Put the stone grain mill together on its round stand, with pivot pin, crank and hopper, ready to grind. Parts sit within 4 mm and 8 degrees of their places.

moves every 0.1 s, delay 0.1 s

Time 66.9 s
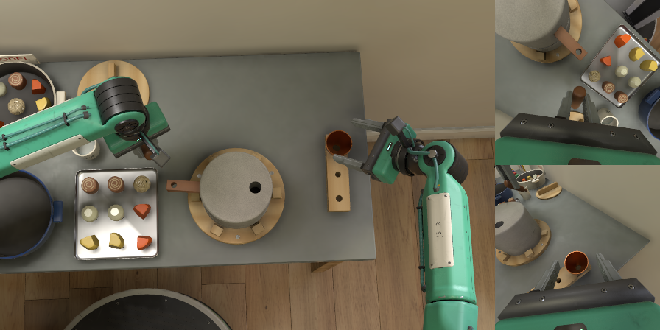C578 R557817331433563538548499588073e579759221 L458810324509599486415501448021e368771294

L504491492490485493500
L505492492491485492500
L506492492492486492500
L506491492492486491500
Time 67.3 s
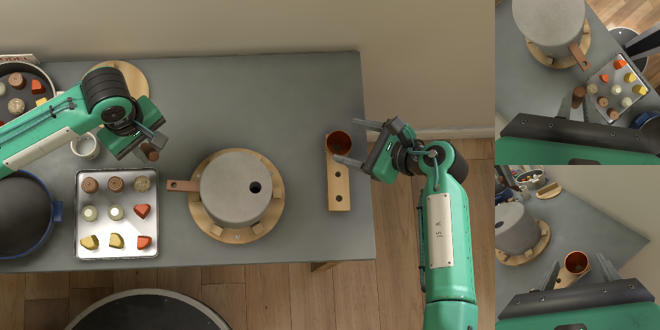C578 R557817331433563538548499588073e579759221 L460807321524594476429501430021e366775290

L506491493492485490500
L505492493492485490500
L505492493493485490500
L506492493494485489500
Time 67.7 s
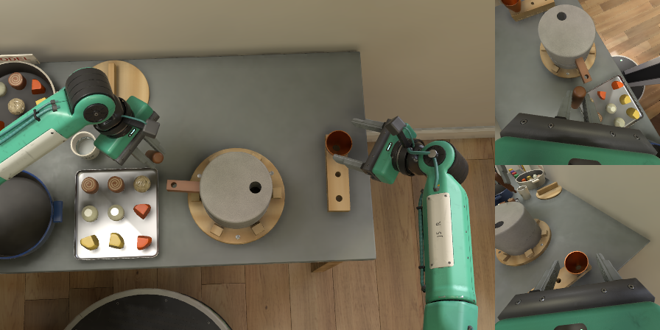C578 R556817331433563538548499588073e579759221 L463803318542586473445500416021e364781283

L507492493495485489500
L507492494495485489500
L507492494496485488500
L506492494496485488500
